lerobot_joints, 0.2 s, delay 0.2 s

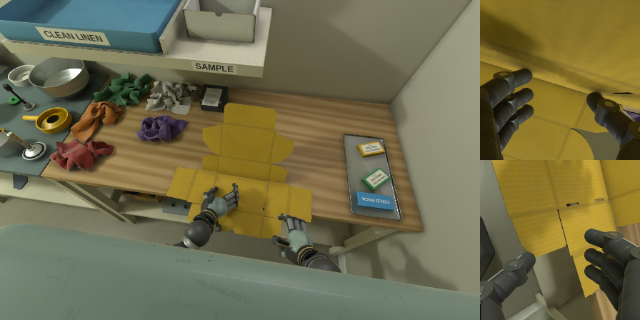R joints -28 38 -42 123 18 -39 48, 313 -107 71, 58 30 -76, 82 -23 53, 54, tips 0 -37 145, 23 35 146, 0 35 147, -23 35 147. L joints 1 34 -71 94 46 -24 -42, 443 116 26, 84 -16 -51, 5 97 -23, 59, tips 0 39 144, 23 -38 146, 0 -38 147, -23 -38 147. Torso joints 903. Base. Head 8 59. Camera 115 8 815, 51 8 -86, 15 -99 0
{"right_j1.pos": -28.2, "right_j2.pos": 37.7, "right_j3.pos": -42.4, "right_j4.pos": 122.9, "right_j5.pos": 17.5, "right_j6.pos": -39.4, "right_j7.pos": 47.7, "right_grip.pos": 43, "right_thumb_x.pos": 0.0, "right_thumb_y.pos": -36.8, "right_thumb_z.pos": 144.6, "right_index_x.pos": 23.0, "right_index_y.pos": 34.9, "right_index_z.pos": 146.4, "right_middle_x.pos": 0.0, "right_middle_y.pos": 34.9, "right_middle_z.pos": 146.5, "right_ring_x.pos": -23.0, "right_ring_y.pos": 35.3, "right_ring_z.pos": 146.6, "left_j1.pos": 0.9, "left_j2.pos": 33.7, "left_j3.pos": -71.5, "left_j4.pos": 94.5, "left_j5.pos": 45.6, "left_j6.pos": -23.5, "left_j7.pos": -42.3, "left_grip.pos": 47, "left_thumb_x.pos": 0.0, "left_thumb_y.pos": 39.2, "left_thumb_z.pos": 144.5, "left_index_x.pos": 23.0, "left_index_y.pos": -38.2, "left_index_z.pos": 146.5, "left_middle_x.pos": 0.0, "left_middle_y.pos": -37.5, "left_middle_z.pos": 146.7, "left_ring_x.pos": -23.0, "left_ring_y.pos": -37.5, "left_ring_z.pos": 146.7, "t1.pos": 903.2, "forward.pos": 0.0, "left.pos": 0.0, "turn_left.pos": 0.0, "pan.pos": 8.4, "tilt.pos": 58.9}

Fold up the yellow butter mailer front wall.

{"right_j1.pos": -29.7, "right_j2.pos": 18.7, "right_j3.pos": -53.4, "right_j4.pos": 105.6, "right_j5.pos": 43.8, "right_j6.pos": -21.2, "right_j7.pos": 19.6, "right_grip.pos": 43, "right_thumb_x.pos": 0.0, "right_thumb_y.pos": -36.4, "right_thumb_z.pos": 144.2, "right_index_x.pos": 23.0, "right_index_y.pos": 34.8, "right_index_z.pos": 146.3, "right_middle_x.pos": 0.0, "right_middle_y.pos": 35.0, "right_middle_z.pos": 146.4, "right_ring_x.pos": -23.0, "right_ring_y.pos": 35.7, "right_ring_z.pos": 146.7, "left_j1.pos": 1.0, "left_j2.pos": 33.7, "left_j3.pos": -71.4, "left_j4.pos": 93.2, "left_j5.pos": 43.9, "left_j6.pos": -23.2, "left_j7.pos": -40.2, "left_grip.pos": 53, "left_thumb_x.pos": 0.0, "left_thumb_y.pos": 47.2, "left_thumb_z.pos": 146.5, "left_index_x.pos": 23.0, "left_index_y.pos": -35.3, "left_index_z.pos": 146.4, "left_middle_x.pos": 0.0, "left_middle_y.pos": -38.6, "left_middle_z.pos": 146.7, "left_ring_x.pos": -23.0, "left_ring_y.pos": -38.6, "left_ring_z.pos": 146.7, "t1.pos": 902.5, "forward.pos": -0.1, "left.pos": 0.0, "turn_left.pos": 0.0, "pan.pos": 8.4, "tilt.pos": 58.9}
